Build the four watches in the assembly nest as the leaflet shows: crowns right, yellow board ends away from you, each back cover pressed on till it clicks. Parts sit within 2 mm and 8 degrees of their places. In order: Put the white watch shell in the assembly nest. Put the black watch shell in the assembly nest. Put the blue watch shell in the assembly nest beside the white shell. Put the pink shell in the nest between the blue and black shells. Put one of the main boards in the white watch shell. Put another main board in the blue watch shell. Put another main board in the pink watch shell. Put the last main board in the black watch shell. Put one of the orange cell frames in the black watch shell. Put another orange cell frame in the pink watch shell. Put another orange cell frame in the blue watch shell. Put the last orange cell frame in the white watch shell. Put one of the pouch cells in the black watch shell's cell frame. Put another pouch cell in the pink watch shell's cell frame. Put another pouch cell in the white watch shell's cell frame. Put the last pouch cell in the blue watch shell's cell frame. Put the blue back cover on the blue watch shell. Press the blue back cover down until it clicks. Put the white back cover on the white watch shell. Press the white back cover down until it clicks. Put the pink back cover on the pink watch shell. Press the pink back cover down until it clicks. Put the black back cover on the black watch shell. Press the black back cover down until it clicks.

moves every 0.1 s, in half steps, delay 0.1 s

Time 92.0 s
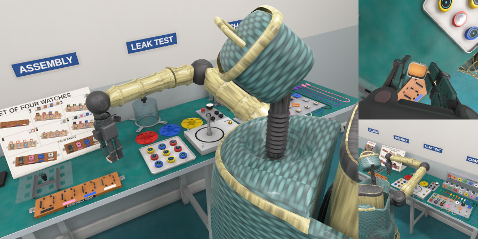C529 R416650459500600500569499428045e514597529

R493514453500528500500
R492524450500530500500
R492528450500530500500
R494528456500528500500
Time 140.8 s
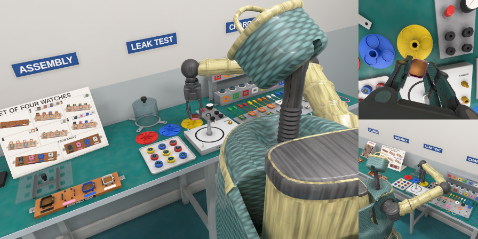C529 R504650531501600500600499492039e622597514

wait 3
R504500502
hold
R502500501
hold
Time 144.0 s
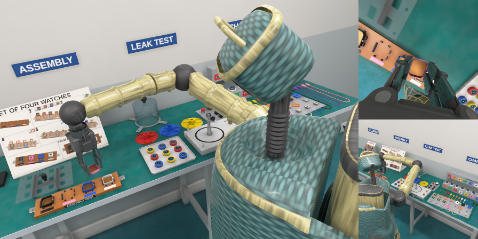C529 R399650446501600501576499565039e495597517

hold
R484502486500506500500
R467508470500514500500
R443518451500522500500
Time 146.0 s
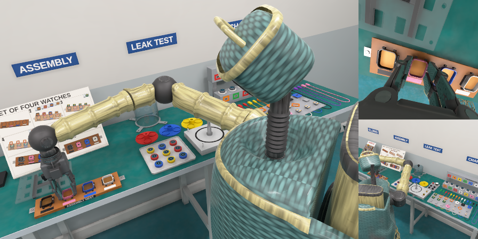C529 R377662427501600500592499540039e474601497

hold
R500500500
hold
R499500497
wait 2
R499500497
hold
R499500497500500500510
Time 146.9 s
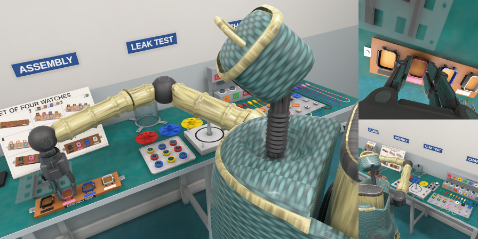C529 R377662427501600500592499540039e474601497

R498500499500500500506
R500500500
hold
hold
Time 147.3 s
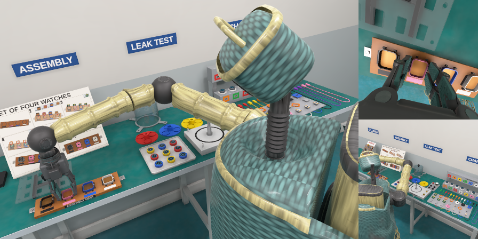C529 R377662427501600500592499540045e473601497

hold
R506488507e504502506
R515476515500498500500
R532476532500492500500
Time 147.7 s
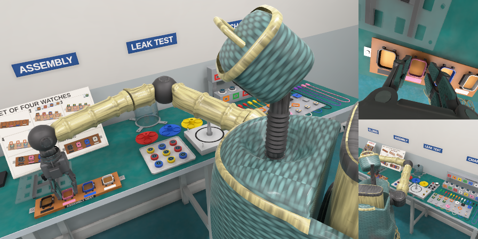C529 R379659429501600500591499541045e475601498

R549482548500488500496
R567472570500484500500
R584460586500480500500
R594468594500478500500
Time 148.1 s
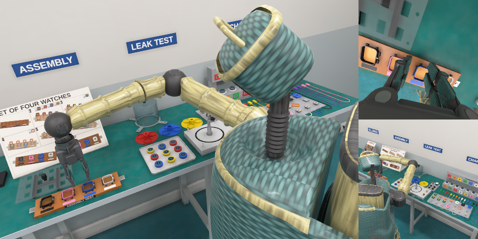C529 R395653445500600500585500553041e489597512

R596488598501476498500e603508583
R597500601501476498500e607516579
R597502601499476497500e614514573
R601498602499476497500e619514566
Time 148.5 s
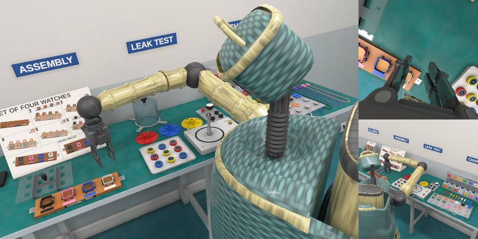C529 R414652464500600500575500566041e513599530

R599496601501476498500e621514558
R600496604501476498500e624516551
R599496601501476498500e625516543
R595498597501478498500e622516535
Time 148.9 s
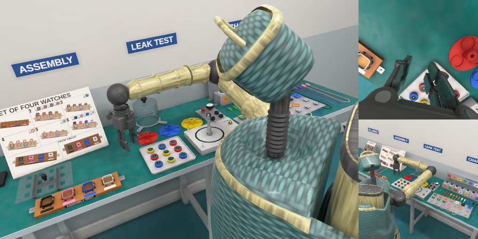C529 R436652486499600500562500578041e541603541

R591500591501480498500e616514525
R579500579501482498500e601518519
R563500565501484498500
R541502545501488498500
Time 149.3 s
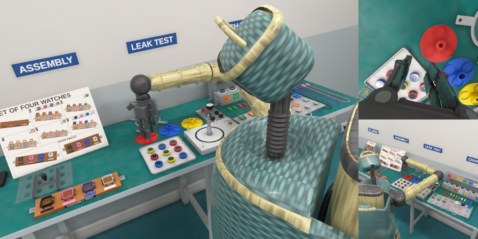C529 R453652503499600500551500586041e564607546

R526502525501494498500
R511500509
R501498503501500498500
hold
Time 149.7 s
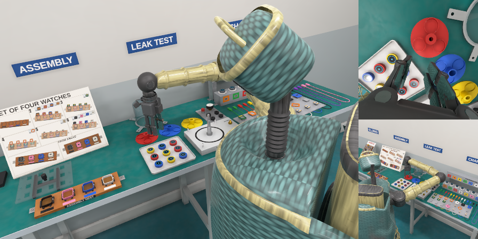C529 R456652506500600501549500587041e568607546

hold
R501500498
R499500497
R500500500 B500500498
B500500490
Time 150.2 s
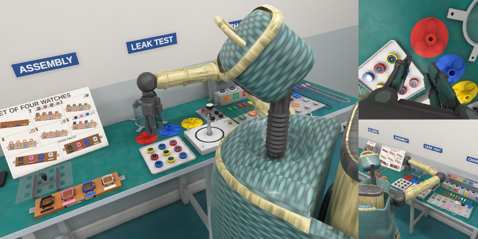C529 R456652506500600501549499587041e568607546

B500500479
B500500467
B500500456
R503498499 B500500446
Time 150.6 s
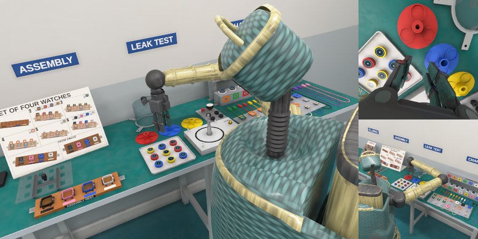C529 R470652515501600501557499582041e585607544

B500500438
R502498501 B500500432
B500500427
B500500423
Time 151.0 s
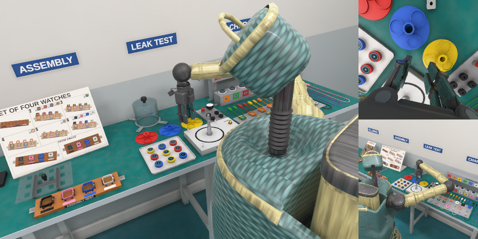C529 R503652529501600501572499569041e621607534

R501500498 B500500421
B500500422
B500500425
B500500429
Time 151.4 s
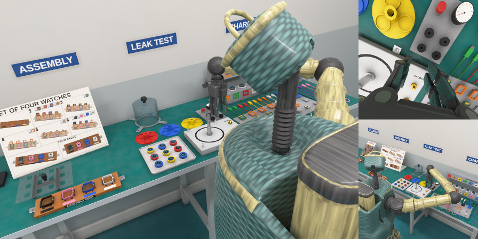C529 R544652537501600500586499551041e660607514

B500500435
B500500441
B500500450
B500500460
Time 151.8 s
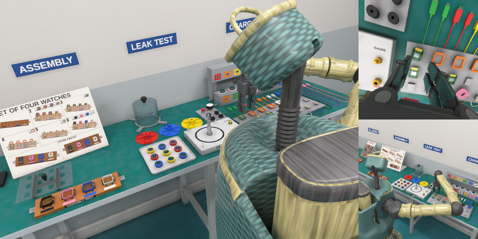C529 R578652535500600500594500533041e685607492

R496498500 B500500470
B500500481
R496500500
R496500500
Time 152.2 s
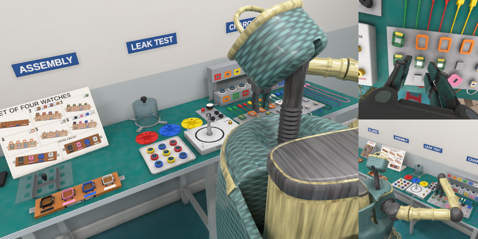C529 R585652534500600500596500528041e693607484

hold
hold
hold
R502500501
R518506508500494500500
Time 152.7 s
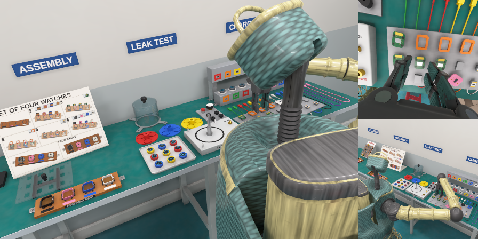C529 R585652534501600500596499529041e693607485

R539516520500486500500
R561530530500480500500
R569538533500476500500
R554532526500482500500
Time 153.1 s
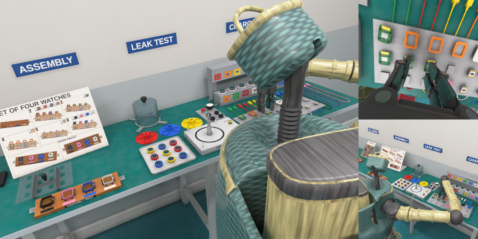C529 R597658540500600500591500542041e699610479

R530520516501490498500
R511508505
hold
R501498498
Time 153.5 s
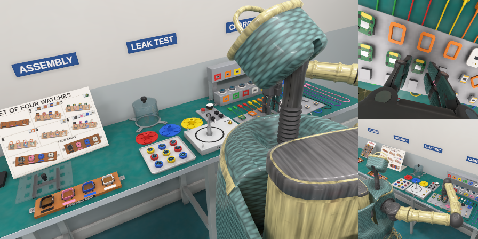C529 R601661542501600500589499546041e701612478

hold
hold
R497500501
R497504501
R498510499
